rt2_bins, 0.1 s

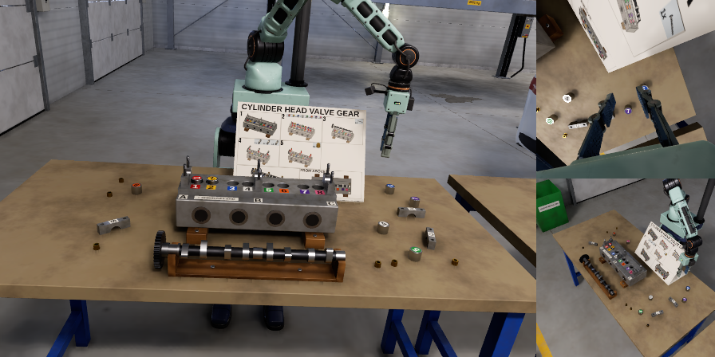R 336 384 975, 0 -2 -100, -97 23 0, 48. Base. Camera 1583 -66 1387, -92 7 -39, 4 100 7

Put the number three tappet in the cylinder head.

0 119 140 119 128 127 127 165 128 128 128
